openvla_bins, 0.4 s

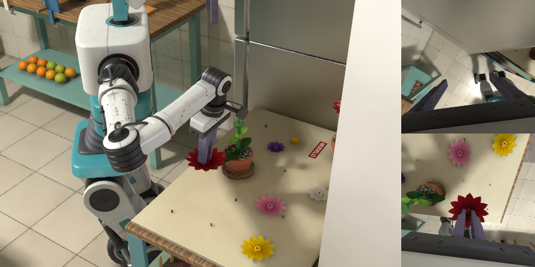R 12 66 1500, -11 76 64, -58 47 -66, 15. L 40 -437 1926, 3 82 57, 12 56 -82, 128. Base. Camera 1890, -3 -82 -57

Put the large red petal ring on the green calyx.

155 61 126 127 134 132 22 128 128 128 128 128 128 255 128 128 128
